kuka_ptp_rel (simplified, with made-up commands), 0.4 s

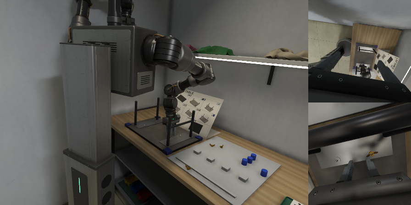R joints 75 14 -121 99 -67 -17 107, 396 -175 44, -6 -16 -99, -94 34 0, 36. L joints 159 21 -135 97 -76 60 31, 450 261 643, 0 0 -100, 90 -44 0, 110. Torso joints 877. Base. Camera -601 -594 573, 83 47 -29, 51 -86 6

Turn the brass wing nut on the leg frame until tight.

R: PTP_REL {A1 -0.41, A2 2.63, A3 -2.18, A4 7.12, A5 0.35, A6 -4.06, A7 4.12}
L: PTP_REL {A1 0.02, A2 0.24, A3 -0.21, A4 0.03, A5 0.00, A6 -0.08, A7 -0.25}
